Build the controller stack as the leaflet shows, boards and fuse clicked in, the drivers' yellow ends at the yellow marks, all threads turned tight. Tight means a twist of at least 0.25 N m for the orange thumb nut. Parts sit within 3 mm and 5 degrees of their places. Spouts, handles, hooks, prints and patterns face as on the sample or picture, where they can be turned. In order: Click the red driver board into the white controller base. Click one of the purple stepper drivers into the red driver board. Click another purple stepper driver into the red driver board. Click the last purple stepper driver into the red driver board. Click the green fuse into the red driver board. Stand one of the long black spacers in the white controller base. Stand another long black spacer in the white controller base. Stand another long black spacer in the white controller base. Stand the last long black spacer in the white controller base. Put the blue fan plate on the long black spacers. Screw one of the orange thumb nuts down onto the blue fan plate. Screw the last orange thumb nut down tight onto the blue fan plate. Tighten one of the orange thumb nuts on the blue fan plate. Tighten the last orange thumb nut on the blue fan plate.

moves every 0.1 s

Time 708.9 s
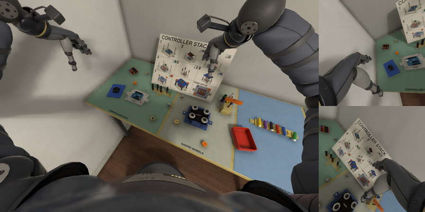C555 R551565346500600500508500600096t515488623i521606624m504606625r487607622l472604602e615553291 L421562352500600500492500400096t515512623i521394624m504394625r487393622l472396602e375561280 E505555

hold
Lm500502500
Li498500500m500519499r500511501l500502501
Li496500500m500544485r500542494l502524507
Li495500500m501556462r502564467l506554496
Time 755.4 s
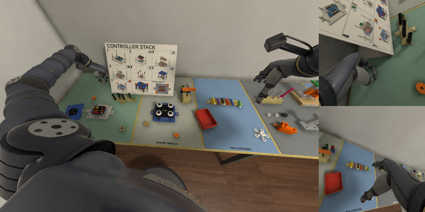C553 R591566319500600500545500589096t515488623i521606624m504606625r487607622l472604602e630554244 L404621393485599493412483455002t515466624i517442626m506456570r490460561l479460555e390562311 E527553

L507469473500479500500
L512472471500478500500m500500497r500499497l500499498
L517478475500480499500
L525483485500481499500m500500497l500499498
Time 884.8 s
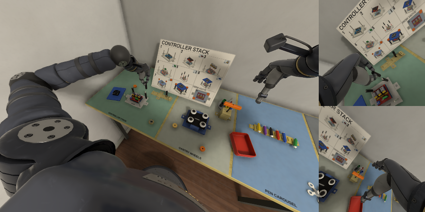C553 R591566319500600500545500589096t515488623i521606624m504606625r487607622l472604602e630554244 L479599366500600500448500415001t515465624i516443626m507456565r491459558l479460553e394562316 E527553

L450492489500496501500
L450493489500496501500
L451496489499496500500
L454500489499496500500
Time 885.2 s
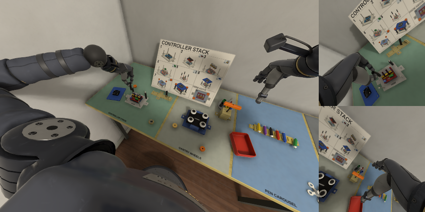C553 R591566319500600500545500589096t515488623i521606624m504606625r487607622l472604602e630554244 L458597361500600500453500412001t515465624i516443626m507456565r490459557l478459552e381546298 E527553

L463506491500497500500e487475465
L474511494e493484476
L487513498
L495513500
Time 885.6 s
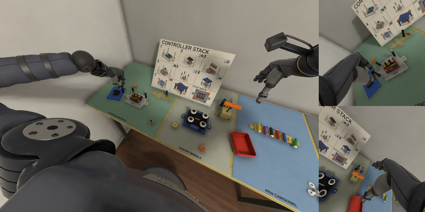C553 R591566319500600500545500589096t515488623i521606624m504606625r487607622l472604602e630554244 L449601359500600500455500411001t515465624i516443626m507456565r490459557l478459552e377537287 E527553

hold
L500502500
hold
hold
hold
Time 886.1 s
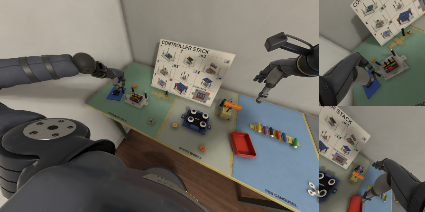C553 R591566319500600500545500589096t515488623i521606624m504606625r487607622l472604602e630553244 L449602359500600500455500411001t515465624i516443626m507456565r490459557l478459552e377537287 E527553

hold
hold
L500501499502499499500
L500503499504500498500
L500504498504500499500
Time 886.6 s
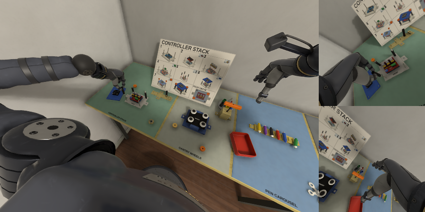C553 R591566319500600500545500589096t515488623i521606624m504606625r487607622l472604602e630553244 L449603359501600503455503411001t515465624i516443626m507456565r490459557l478459552e377536286 E527553

L500505499
L500506500
L501508500
L500513500
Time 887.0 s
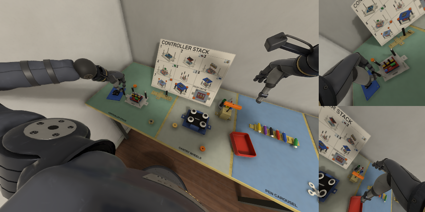C553 R591566319500600500545500589096t515488623i521606624m504606625r487607622l472604602e630553244 L449605359501600505455505411001t515465624i516443626m507456565r490459557l478459552e377537286 E527553

L500518500
L500524500
L500527500
L500522500
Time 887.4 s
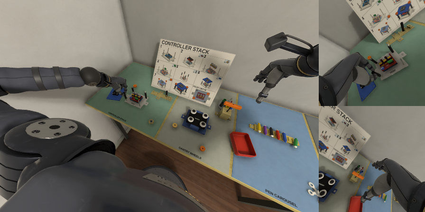C553 R591566319500600500545500589096t515488623i521606624m504606625r487607622l472604602e630553244 L449615359501600505455505411001t515465624i516443626m507456565r490459557l478459552e377539289 E527553

L500515500
L500508500
L500503500
hold
